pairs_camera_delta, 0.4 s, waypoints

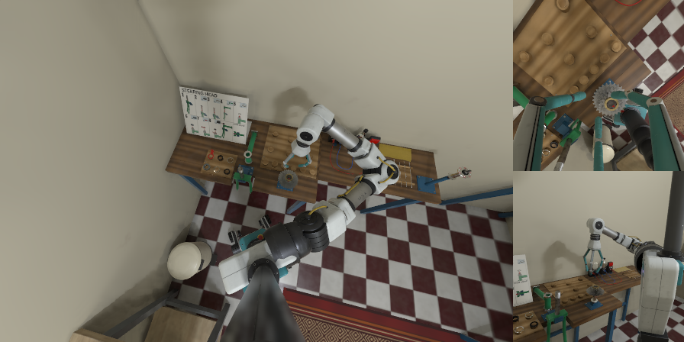R 189 -44 881, 0 36 93, 4 93 -36, 57, tips 0 -35 199, 31 17 200, -30 17 199. Base. Camera 1782, 0 -36 -93

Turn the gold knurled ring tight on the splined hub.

position x=+2 y=-6 z=+0 rotation rx=+0.4 ry=+0.4 rz=-0.2 grip=+1 index index_x=+0 index_y=+0 index_z=+0 middle middle_x=+0 middle_y=+0 middle_z=+0 | base forward=+0 left=+0 turn_left=+0.0
